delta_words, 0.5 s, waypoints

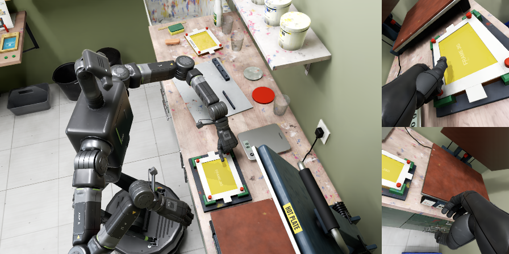R -102 1182 505, 0 100 0, 100 0 -10, 38, tips 15 20 124, 21 74 125, 4 74 126, -12 74 122, -28 76 109. L 95 1346 884, 0 100 0, -42 0 91, 0, tips 54 -100 78, 23 -46 56, 5 -44 53, -12 -42 47, -29 -43 49. Base. Camera 1383, -4 79 61, 100 5 0

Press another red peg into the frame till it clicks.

R left 1t500500500i500500500m500500500r500500500l500500500 L right 1 down 21 tipaway 0t500500500i500498499m500498499r500499499l500500499 B500500500
